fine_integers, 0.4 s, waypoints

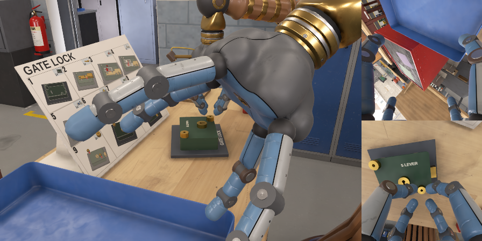R 547 -70 941, 0 0 -100, -72 -69 0, 32, tips 0 -26 179, 25 0 179, 0 25 179, -25 0 179. L 586 482 1090, 69 32 -64, -49 -45 -75, 195, tips 0 110 179, 110 0 179, 0 -110 179, -110 0 179. Base. Camera 541 740 1274, 10 -90 -42, -99 -10 -2
54690,-7043,94115,-28900,12312,20,3166,0,-2579,17872,2547,-13,17874,2,2547,17875,-2550,-13,17877,58638,48207,108976,-21190,10625,-6839,19540,0,10974,17884,10984,-1,17878,0,-10978,17881,-10983,2,17879,0,0,0

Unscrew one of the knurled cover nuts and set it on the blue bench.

54742,-6998,91697,-28959,12186,75,3142,0,-2572,17873,2542,-13,17848,2,2542,17848,-2545,-13,17851,58657,48209,108979,-21188,10624,-6840,19540,0,10979,17881,10987,-1,17877,0,-10987,17877,-10987,2,17877,4,-4,-1
